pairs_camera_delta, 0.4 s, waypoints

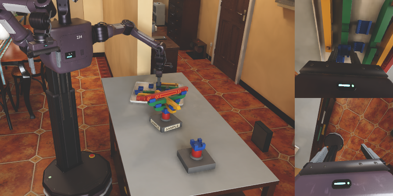R -449 -135 1276, -3 89 46, -72 30 -62, 110. L 89 -116 2219, -3 89 46, -10 46 -88, 37. Base. Camera 977, 2 -89 -46

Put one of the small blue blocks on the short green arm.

R: position x=-1 y=+0 z=+0 rotation rx=+0.1 ry=+0.0 rz=+0.0 | L: position x=-1 y=+0 z=+0 rotation rx=+0.0 ry=+0.1 rz=+0.0 grip=+11 | base forward=+0 left=+0 turn_left=+0.0
